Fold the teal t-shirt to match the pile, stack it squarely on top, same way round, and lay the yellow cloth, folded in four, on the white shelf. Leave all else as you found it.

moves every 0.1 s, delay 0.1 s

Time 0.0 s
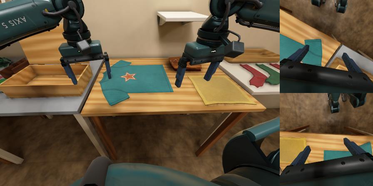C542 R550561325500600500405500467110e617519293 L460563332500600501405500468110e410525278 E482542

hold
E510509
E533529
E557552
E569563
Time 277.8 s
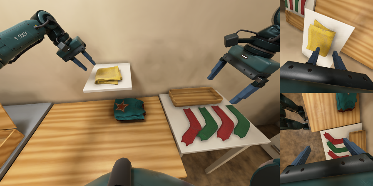C541 R572563322478597506484490598108e633533266 L440565373540589523413545477047e406535288 E492540

L501486489499492506504
L502487488499492505500
L503488487500492506504
L504489485500492506500
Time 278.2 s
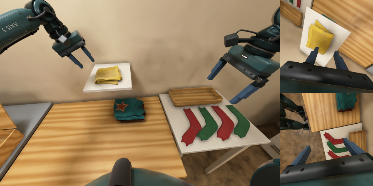C541 R572562322478597506484490598108e633533266 L441560368529592526413537466055e402530285 E492540

L506489484500492506504
L507490485500493505500
L507492487500494504500
L505495490499495503500
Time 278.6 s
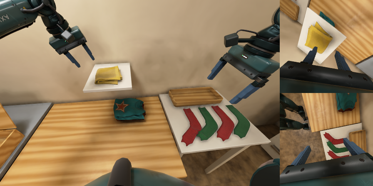C540 R572562322478597506484490598108e633533266 L444555361517594530415529455059e400526282 E492540

L504497492499497502500
L503498496500499501500
hold
hold
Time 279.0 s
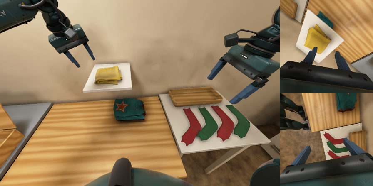C540 R572562322478597506484490598108e633533266 L445554359514594530416527453059e400524282 E492540

hold
L498499493499500501505
L496498486498500502514
L494496478498499502500
L492495472497499502509
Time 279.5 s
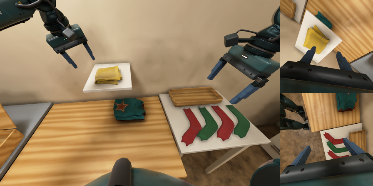C541 R572562322478597506484490598108e633533266 L444553355512595528416525452073e397524279 E492540

L490495469497499503500
L490496470497499503508
L490497470496500503500
L489498470496500503505
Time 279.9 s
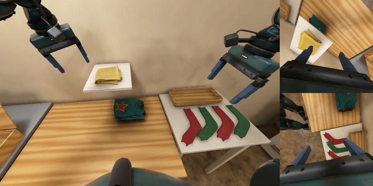C540 R572562322478597506484490598108e633533266 L440551342508597524416520450089e391523272 E492540

L489500470496500503500
L489500470496501503505
L489500469496501503500e488498482
L488500470496501503505
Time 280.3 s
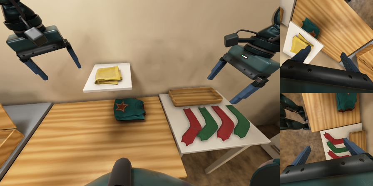C541 R572562322478597506484490598108e633533266 L436551328504598519415513450099e386523265 E492540

L488501470496501502500
L488501471496501502504
L488502474496501502500
L490502477497501503500
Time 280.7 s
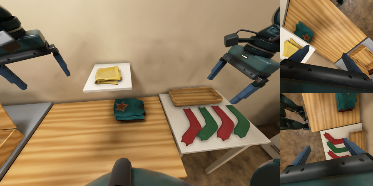C541 R572562322478597506484490598108e633533266 L431552316501599513414508450108e381524257 E492540

L492501483497501502500
L495501488498501501500
L497501494
hold
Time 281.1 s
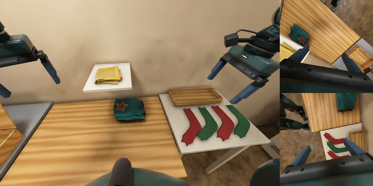C541 R572562322478597506484490598108e633533266 L428553309499599510413504452108e379525254 E492540

hold
hold
hold
hold
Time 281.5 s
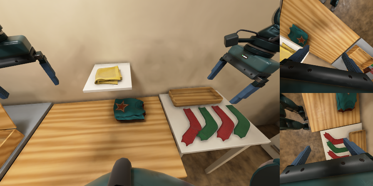C541 R572562322478597506484490598108e633533266 L428553309499599510413504452108e379525254 E492540

hold
hold
hold
hold
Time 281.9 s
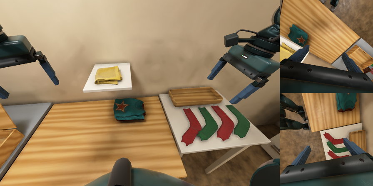C541 R572562322478597506484490598108e633533266 L428553309499599510413504451108e379525254 E492540

done
